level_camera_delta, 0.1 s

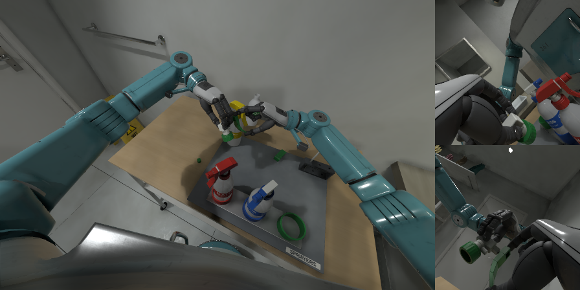R 84 335 355, -84 53 5, -51 -83 21, 47, tips 16 5 124, 15 89 125, 6 45 63. L 15 309 322, 39 82 -42, -58 57 58, 14, tips 15 -29 124, 21 -61 124, 4 -56 126. Base. Camera 1397, 0 78 62, 100 0 0

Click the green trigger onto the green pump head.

R495500496500500500485t501512500i501489500m500500500 L500500500500500500486t498491497i500502500m501507497
